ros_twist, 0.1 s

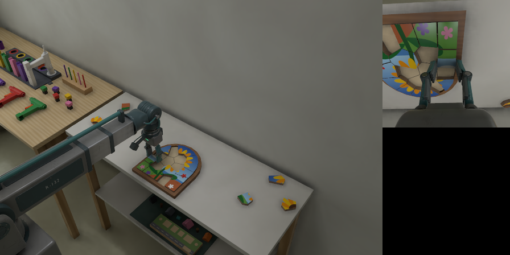R 667 -11 35, -1 0 -100, 0 100 0, 42. Base. Camera -45 -809 1116, 57 48 -66, 63 -78 -2

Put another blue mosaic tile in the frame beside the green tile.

twist: {linear: {x: 0.000, y: 0.000, z: 0.000}, angular: {x: 0.00, y: 0.00, z: 0.00}}
gripper: {position: 0.052}
cmd_vel: {linear: {x: 0.000, y: 0.000}, angular: {z: 0.00}}
